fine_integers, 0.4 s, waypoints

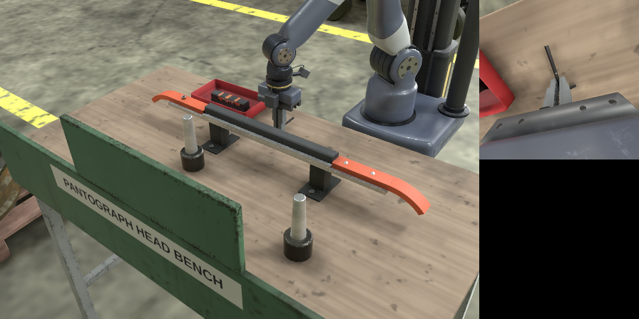R 372 -177 24, 0 0 -100, 0 100 0, 5. Base. Camera 1291 498 744, -60 -54 -59, -64 76 -5
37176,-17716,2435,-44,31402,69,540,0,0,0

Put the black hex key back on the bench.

37133,-17642,1150,-12,31509,53,1969,2,25,5
